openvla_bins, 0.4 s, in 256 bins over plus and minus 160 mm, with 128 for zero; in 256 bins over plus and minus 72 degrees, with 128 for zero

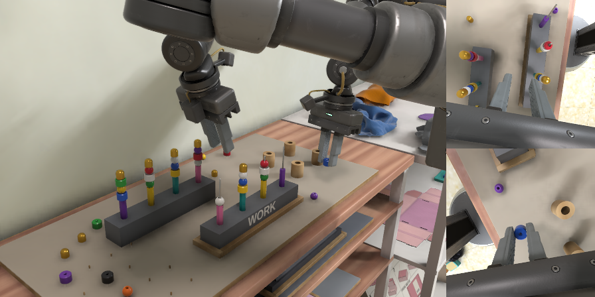R 238 24 1077, -11 95 30, -65 -30 70, 18. L -4 -11 893, 25 78 58, 68 28 -68, 28. Base. Camera 521, 0 -92 -39

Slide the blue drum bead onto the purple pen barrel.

101 109 98 128 126 127 29 56 126 106 122 127 135 66 128 128 128
